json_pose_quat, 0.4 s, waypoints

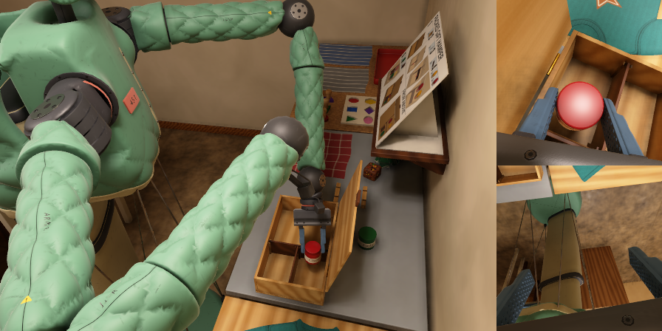R 419 -348 499, -41 11 -90, -22 -98 -1, 110. L 596 -178 113, -8 -66 -75, -99 13 0, 49. Base. Camera 451 -941 1129, -2 76 -65, 99 -6 -10
{"right": {"position": [0.419, -0.348, 0.499], "rotation": [0.031, -0.970, 0.107, 0.217], "gripper": 0.110}, "left": {"position": [0.596, -0.178, 0.113], "rotation": [0.265, 0.617, -0.703, 0.233], "gripper": 0.049}, "base": [0.000, 0.000, 0.000]}

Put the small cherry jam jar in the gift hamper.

{"left": {"position": [0.595, -0.177, 0.061], "rotation": [0.264, 0.617, -0.703, 0.235], "gripper": 0.046}}
